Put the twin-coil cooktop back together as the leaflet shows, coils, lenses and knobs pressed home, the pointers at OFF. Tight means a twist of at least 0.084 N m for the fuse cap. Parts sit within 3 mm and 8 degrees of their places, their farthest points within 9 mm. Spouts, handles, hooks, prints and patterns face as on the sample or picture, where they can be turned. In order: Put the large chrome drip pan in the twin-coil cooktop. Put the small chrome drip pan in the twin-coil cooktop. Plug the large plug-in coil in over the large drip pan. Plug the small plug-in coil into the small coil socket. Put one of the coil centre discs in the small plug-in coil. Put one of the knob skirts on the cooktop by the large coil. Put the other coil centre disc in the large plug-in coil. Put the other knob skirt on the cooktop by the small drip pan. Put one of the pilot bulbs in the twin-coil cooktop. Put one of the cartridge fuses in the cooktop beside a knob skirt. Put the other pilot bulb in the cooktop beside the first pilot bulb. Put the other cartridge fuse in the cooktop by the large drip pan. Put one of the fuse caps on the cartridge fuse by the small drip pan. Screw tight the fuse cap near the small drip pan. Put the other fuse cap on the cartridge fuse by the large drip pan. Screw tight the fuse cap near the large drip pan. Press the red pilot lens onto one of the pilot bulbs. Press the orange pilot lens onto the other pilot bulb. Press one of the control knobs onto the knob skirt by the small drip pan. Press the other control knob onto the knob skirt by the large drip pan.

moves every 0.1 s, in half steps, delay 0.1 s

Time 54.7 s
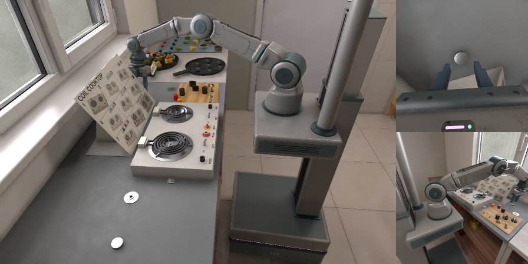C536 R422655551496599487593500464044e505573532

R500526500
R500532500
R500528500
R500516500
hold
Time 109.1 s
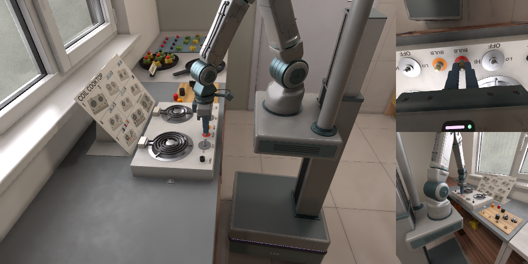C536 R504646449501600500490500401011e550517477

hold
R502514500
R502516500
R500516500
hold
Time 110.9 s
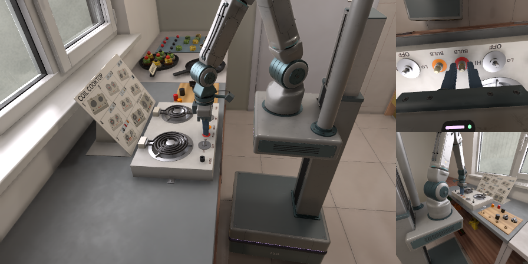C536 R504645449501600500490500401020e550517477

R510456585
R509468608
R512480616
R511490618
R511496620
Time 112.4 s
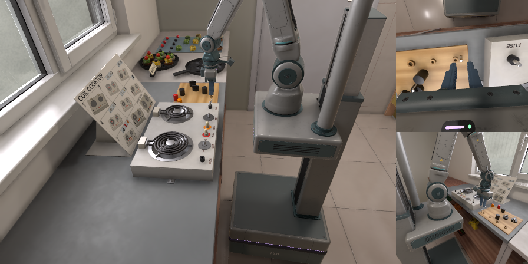C536 R511647522501600500490500401020e555515500

hold
hold
R500518502
R500536502
R500542502
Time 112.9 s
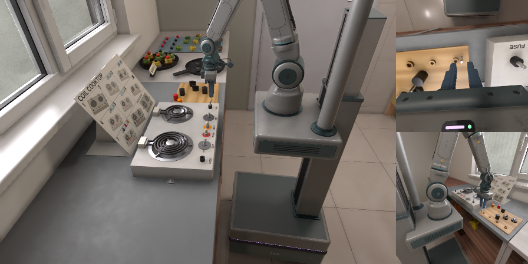C536 R511649523501600500490500401020e553516501

R500534500
R500520498
hold
R500500500500500502500
R500498500500500502480
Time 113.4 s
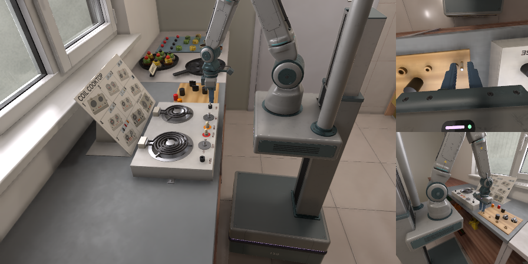C536 R511656523501600500490500401020e546519504

hold
R500500500
hold
hold
hold
R500478498
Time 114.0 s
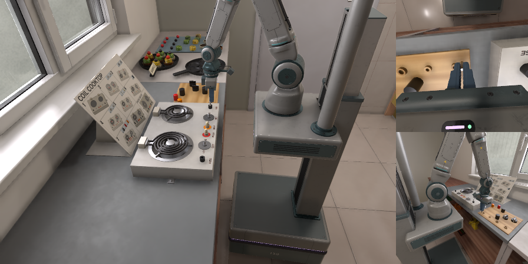C536 R511656523500600500490500401004e546519504

R498452491
R497426465
R494414438
R492410417
R492416409
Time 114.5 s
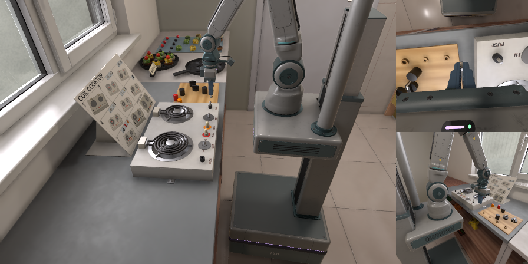C536 R510640514500600500490500401004e560513497

R490430398
R489446390
R489462382
R488476377
R486486373
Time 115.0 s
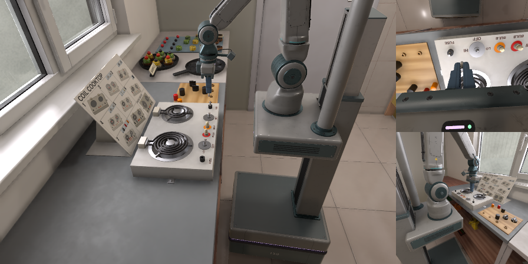C536 R508625485500600501490501401004e576510489

R486494373
R486500373
R486506373
R486510373
R488514373
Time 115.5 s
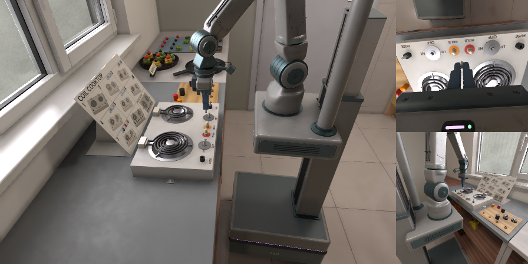C536 R504624452500600501490501401004e568511484

R488522375
R487532379e438526441
R488544387
R491550400
R492550435
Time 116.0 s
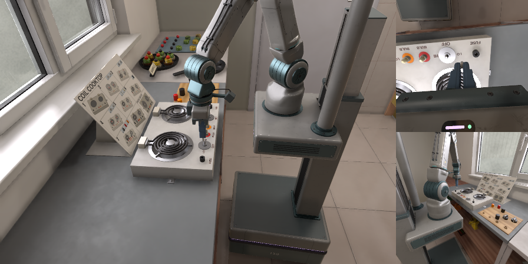C536 R502632420500600501490501401004e552518471

R496544469
R500526492
hold
hold
R500500502
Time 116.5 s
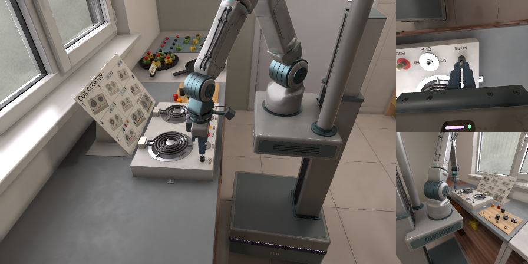C536 R501639414500600500490500401004e545523463

hold
R498506502
R498512502
R498514502
R500512502
R500508502
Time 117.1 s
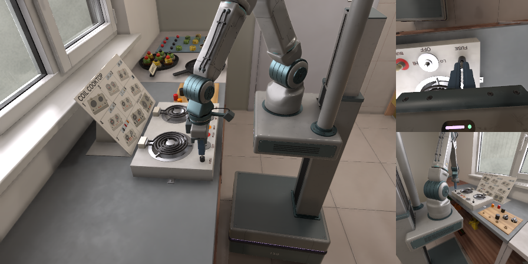C536 R501641414500600500490500401004e544523463

hold
hold
R500508502
R500516502
R500514500
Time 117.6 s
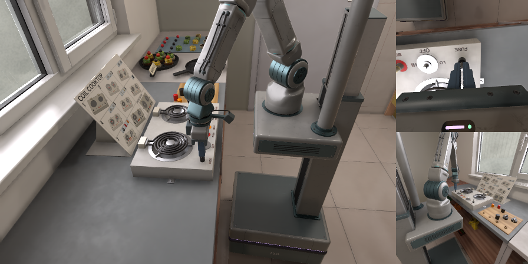C536 R501643414500600500490500401004e543524462

hold
hold
R500500500500500500510
hold
hold
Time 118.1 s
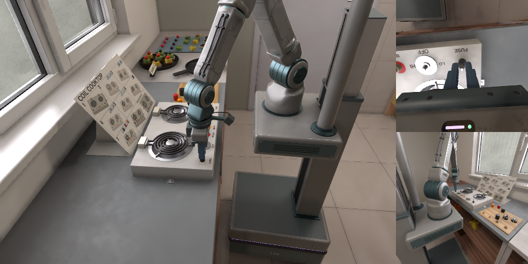C536 R501645414500600500490500401014e542524462

hold
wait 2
R498478508
R496462522500498500527
R488468561500496500500
R480488600500494500500
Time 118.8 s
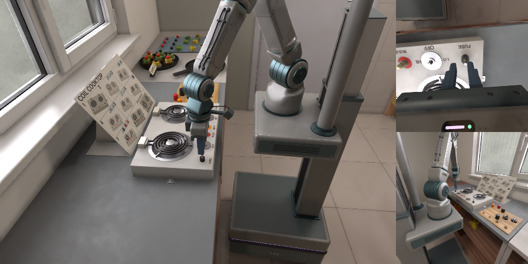C536 R500640417500600500491500400035e544523464

R476500624500494500500
R477502628500494500500
R477502626500494500500
R475502626500492500500
R475502628502492500500
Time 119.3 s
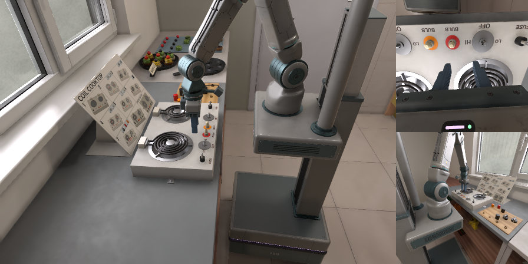C536 R494640449500600499496499400041e547518478

R475502628502494500500
R475502626500494500500
R477504626500492498500
R477504628502492498500
R475504628502494500500
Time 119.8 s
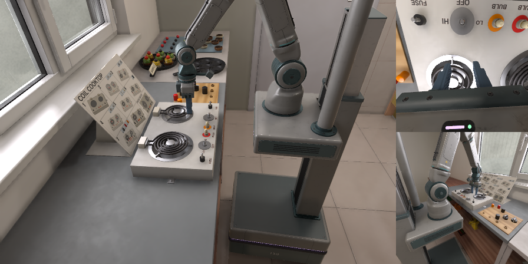C536 R487640482501600500503499400041e547517490

R475502626500494500500
R475502626500492500500
R475502626502492500500
R475502628502494500500
R475502628500494500500
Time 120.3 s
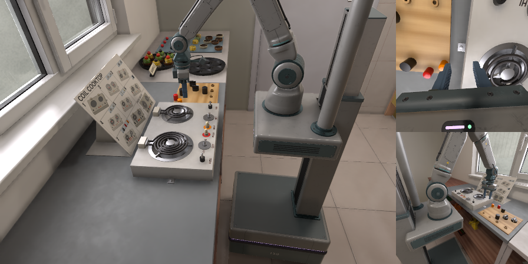C536 R480641516501600500510500400041e543520503

R475504626500492500500
R478508620502492500500
R480514610502494502500
R485526575
R493534537
